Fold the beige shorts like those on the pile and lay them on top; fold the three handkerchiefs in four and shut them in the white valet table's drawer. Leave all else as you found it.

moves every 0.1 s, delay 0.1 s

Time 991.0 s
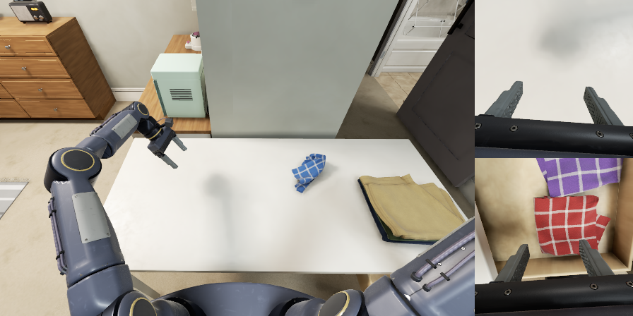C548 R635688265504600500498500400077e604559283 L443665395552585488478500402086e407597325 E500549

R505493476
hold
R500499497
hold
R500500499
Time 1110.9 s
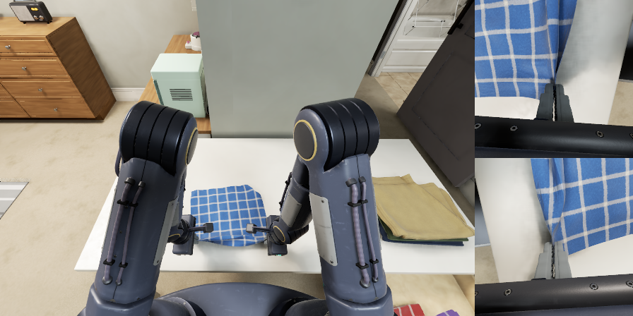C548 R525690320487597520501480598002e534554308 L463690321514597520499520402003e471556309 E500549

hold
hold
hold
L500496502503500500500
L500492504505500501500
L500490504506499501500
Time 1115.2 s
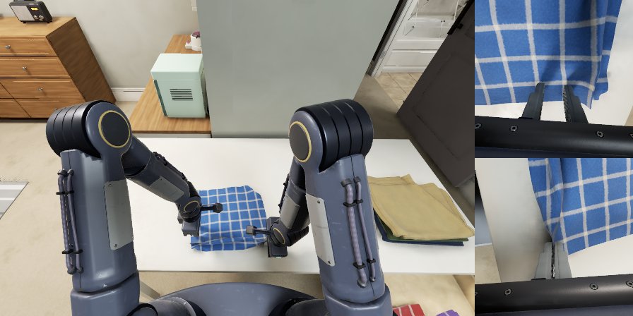C548 R525690320487597520501480598002e532555309 L463692332500600500499500400026e441560317 E500549

L500502499
L500503499
L501504499
L501504500
L500504500
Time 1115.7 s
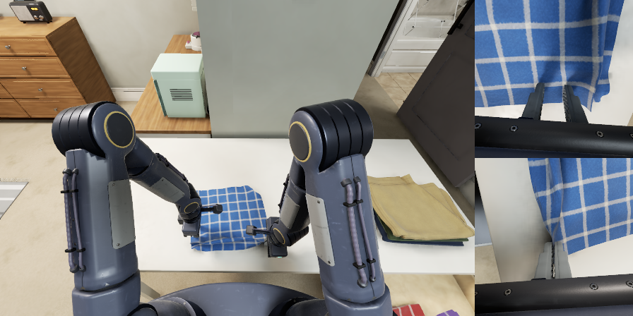C548 R525690320487597520501480598002e532555309 L463694332500600500499500400026e442561318 E500549

L500503499
L500499499
hold
L500500499
hold
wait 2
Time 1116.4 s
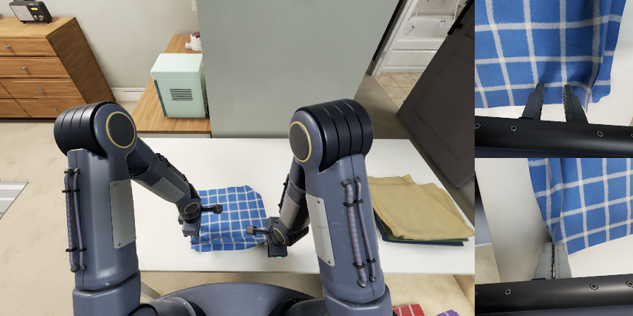C548 R525690320487597520501480598002e532555309 L463694332500600500499500400026e442562318 E500549

hold
L500500499500500501500
hold
L501500502
L501500504
L501501506
L501501507
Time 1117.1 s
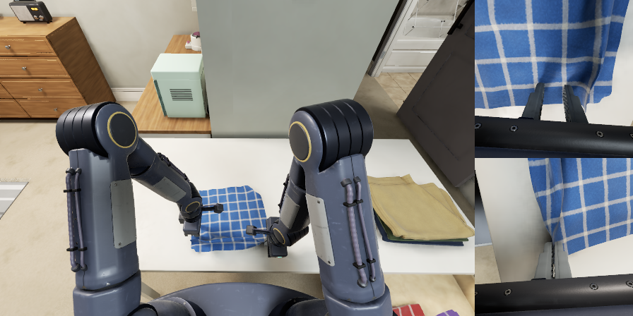C548 R525690320487597520501480598002e532555309 L463694333499600500499500400026e442562318 E500549

L502500508
L502500508
L502501508
L501501508
L501500508
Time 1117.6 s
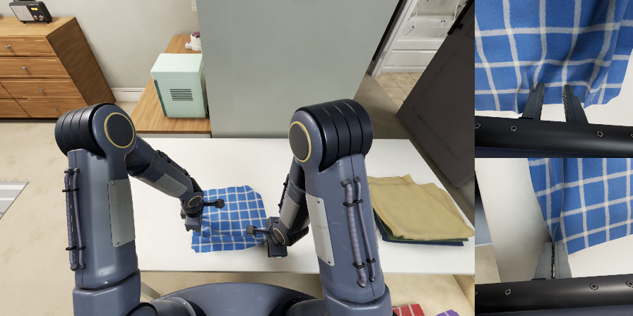C548 R525690320487597520501480598002e532555309 L464694337499600500499500400026e440563320 E500549

L501500509
L502500508
L501500508
L501500508
L501500507
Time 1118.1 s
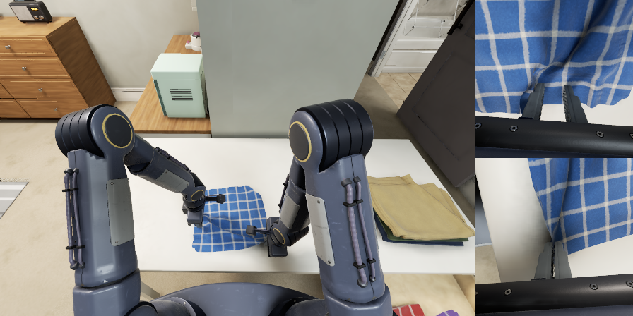C548 R525690320487597520501480598002e532555309 L465694341499600500499500400026e439565321 E500549

L501500504
hold
hold
L500490499500500499503
L500480498500501499505
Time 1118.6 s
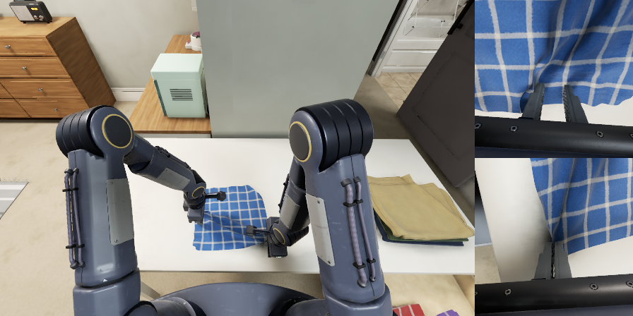C548 R525690320487597520501480598002e532555309 L465694344499600500499500400026e438566321 E500549

L500476495
L501476490500500500504
L501480485
L500484481
L500489478
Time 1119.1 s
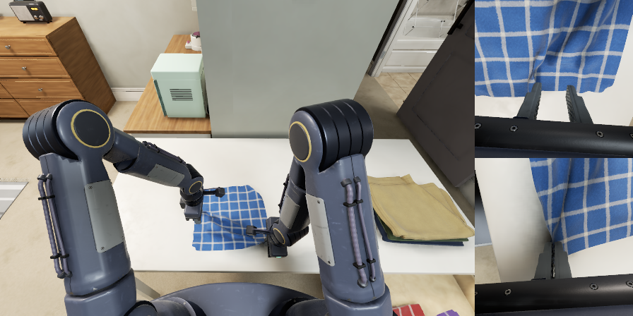C548 R525690320487597520501480598002e532555309 L465684341500600500498500400034e434558314 E500549

L499493477500500500504
L499496475
L499498475
L499499482
hold
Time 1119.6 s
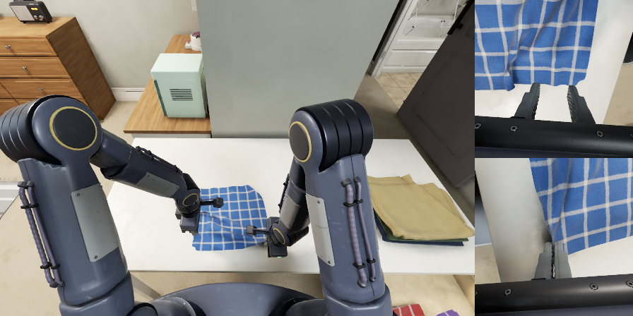C548 R525690320487597520501480598002e532555309 L464680328500600500498500400038e435552307 E500549

hold
hold
L502506493
L503513486
L503516485
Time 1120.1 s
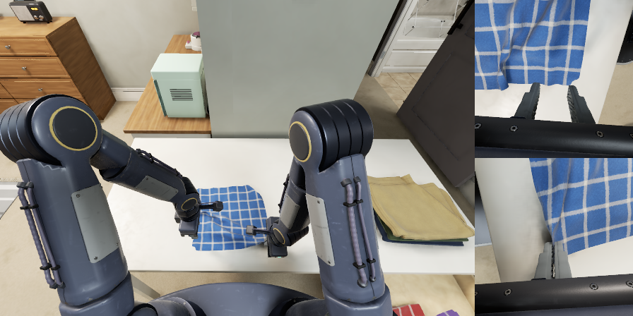C548 R525690320487597520501480598002e532555309 L464681326500600500499500400038e436552308 E500549

L502517487
L501519491
L501519493
L501511496
hold
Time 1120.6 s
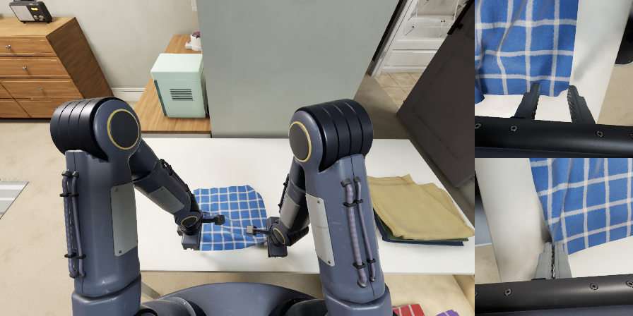C548 R525690320487597520501480598002e532555309 L465691320500600500498500400038e449556314 E500549

L500500499
hold
hold
L500501500
L500504499501500501500
L500505499
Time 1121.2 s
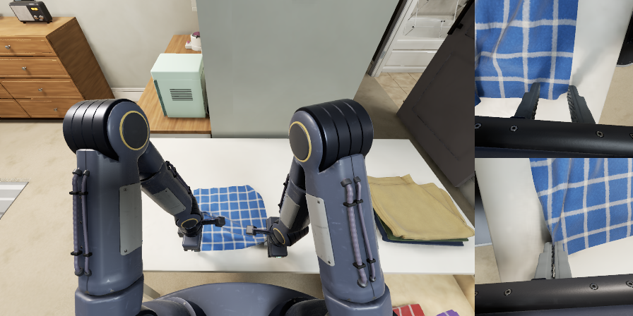C548 R525690320487597520501480598002e532555309 L465692320500600500498500400038e450557314 E500549

L501504499
L500504499
L500504499
L500504499
L500500499
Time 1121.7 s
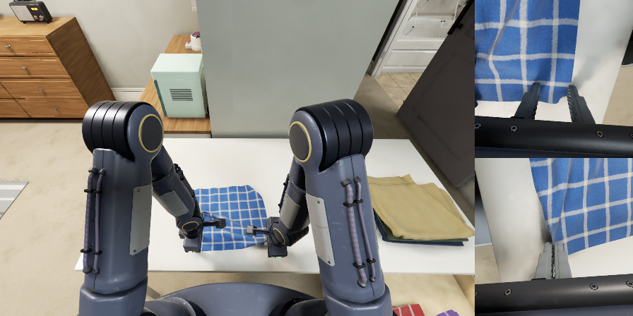C548 R525690320487597520501480598002e532555309 L465695320499600500498500400038e455558315 E500549

hold
hold
hold
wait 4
L499501500
hold
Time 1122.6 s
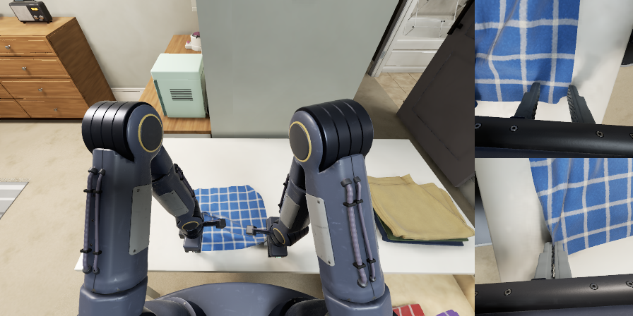C548 R525690320487597520501480598002e532555309 L466694320499600500498500400038e455558315 E500549

hold
hold
L500501500500500500495
hold
hold
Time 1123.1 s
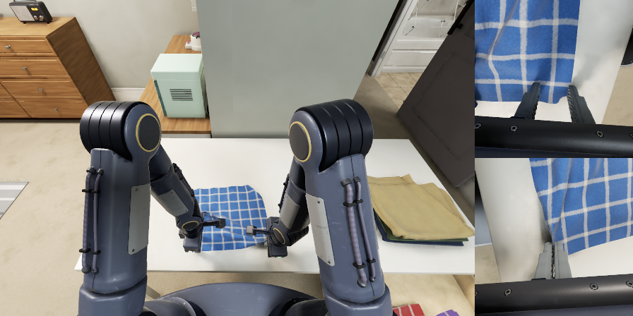C548 R525690320487597520501480598002e532555309 L465695320500600500498500400038e454559316 E500549

hold
L500501499
hold
L500501499500500500496
hold
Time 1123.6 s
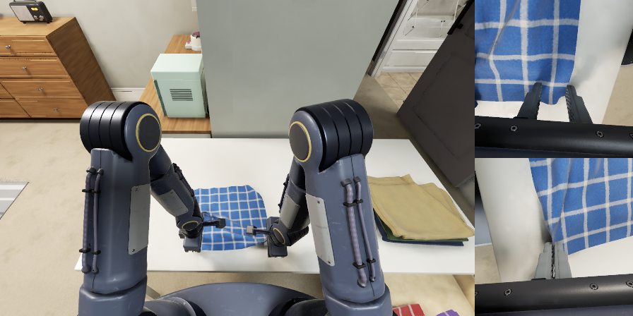C548 R525690320487597520501480598002e532555309 L465695320500600500498500400030e454559316 E500549

hold
hold
L500501500501500500496
hold
L500502499500500500500
hold
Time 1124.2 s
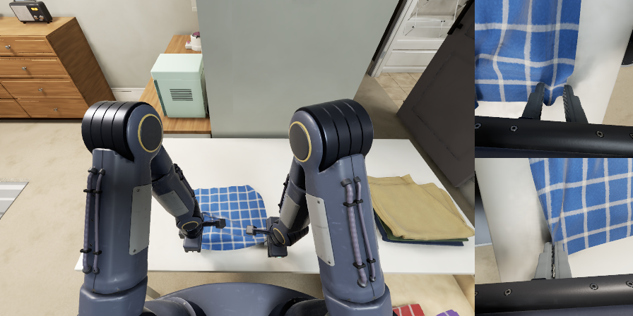C548 R525690320487597520501480598002e532555309 L465694320500600501498501400026e455558316 E500549

L500501500500500500496
hold
hold
hold
L500501499500500500496
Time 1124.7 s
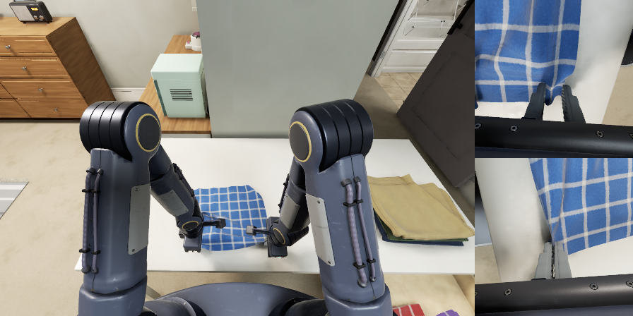C548 R525690320487597520501480598002e532555309 L465695320500600500498500400022e454559316 E500549

hold
hold
hold
L500501499500500500495
hold
L500502500
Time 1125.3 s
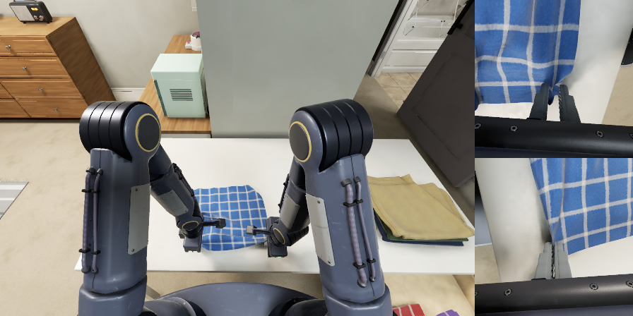C548 R525690320487597520501480598002e532555309 L465695320500600500498500400014e454559316 E500549

hold
L500501500501500500493
L500501500501500500493
L500501499500500500495
hold
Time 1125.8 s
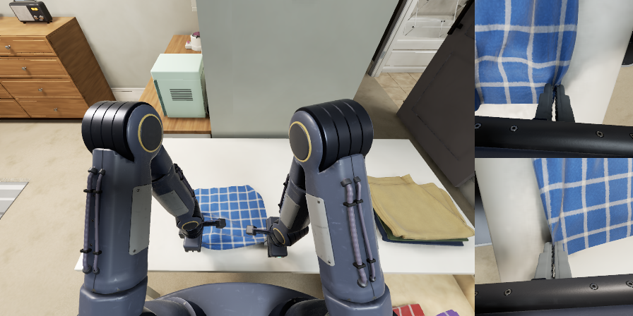C548 R525690320487597520501480598002e532555309 L466694320500600501498501400004e455558315 E500549

L499502499
hold
L499501499
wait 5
L499502499
hold
hold
R499491500495500500500 L499487500501500498500
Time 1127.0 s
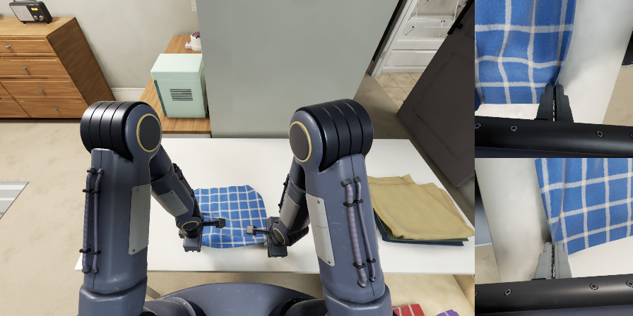C548 R525690320487597520501480598002e532555309 L465694320500600500498500400002e454558316 E500549

R499482501490500500500 L499473500502500495500
R500475502488500500500 L500465501502500494500
R501473501489500500500 L500465501501499494500
R501471502491500500500 L500465502498499496500
R500469502493500500500 L499465502496500497500
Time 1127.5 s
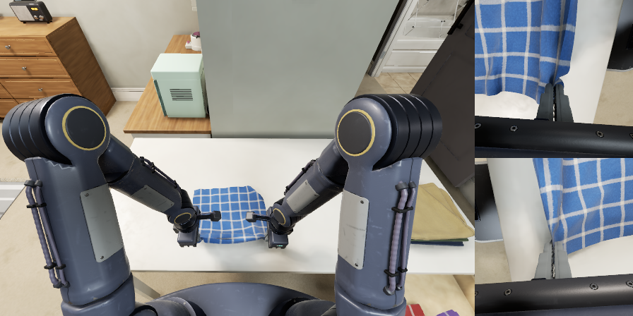C548 R525682320487599507501493600002e549548303 L465684321506600503499503400002e436550306 E500549

R500467502494500500500 L500465502494500498500
R500466502494500501500 L500465502494500498500
R501464502494500501500 L501465502494500498500
R501463501494500500500 L500465501494500498500
R501464500494500500500 L500466501494500498500
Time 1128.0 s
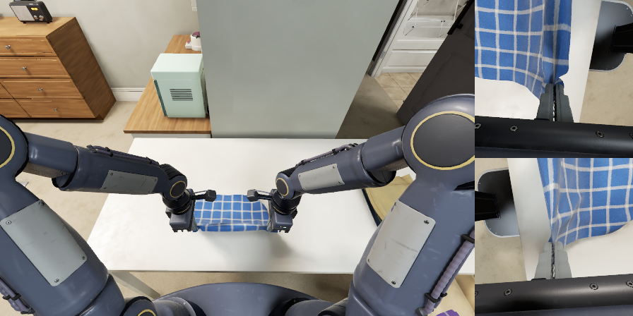C548 R525665322486599495501505600002e563541291 L465665323511599495499495400002e420546292 E500549

R500464500494500500500 L500466500494500498500
R500464499494500500500 L500465499494500499500
R500464498495500500500 L500464498494500500500
R501465497495500500500 L500464498495500500500
R501465498495500500500 L500465498495500500500
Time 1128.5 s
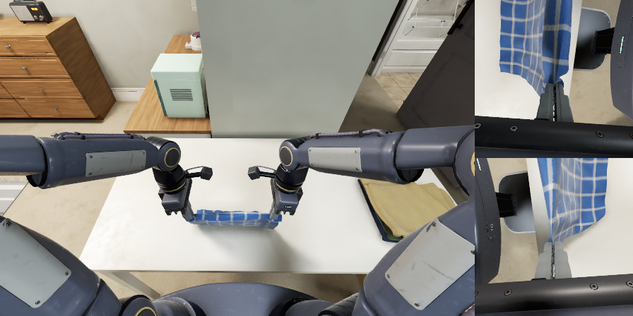C548 R525646322486598485501516599002e567538280 L465646323514598485499485401002e418542282 E500549

R500465498495500499500 L500465498495500500500
R500465498495500499500 L500465498495500500500
R500465497495500500500 L499465498495500501500
R501467497495500500500 L500467497495500501500
R501479497 L500479498
